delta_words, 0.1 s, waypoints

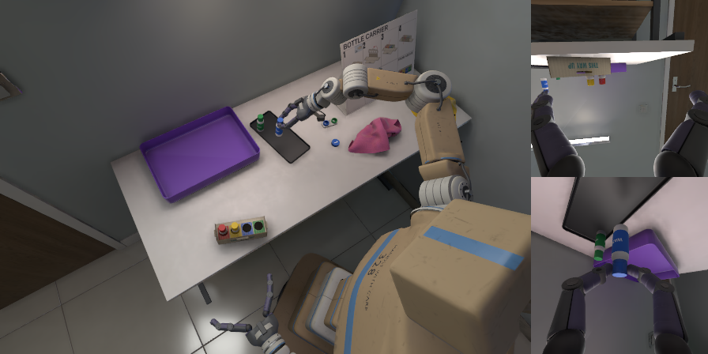R 76 809 643, -63 76 12, -19 0 -98, 17, tips 0 -16 146, 0 17 146. L -55 888 59, -58 26 77, -80 0 -60, 126, tips 0 101 127, 0 -100 130. Base. Camera 963, 2 89 45, 100 -2 0

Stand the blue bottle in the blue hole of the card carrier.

R left 28 up 1 near 88 ccw 3 close 14t500512495i500483493 L right 0 tipaway 0t500501500i500498499 B500500500
